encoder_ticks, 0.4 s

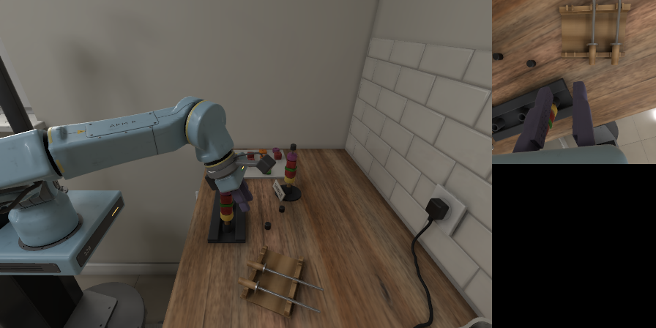R joints 56 60 89 85 128 -86 68, 667 -157 172, 43 -9 -90, -20 -98 0, 25. Torso joints 497. Camera 669 -560 503, 0 87 -50, 100 0 1
2687,2726,3065,3015,3506,1067,2827,25,497

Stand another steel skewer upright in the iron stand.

2560,2808,2962,2744,3616,923,2785,25,497
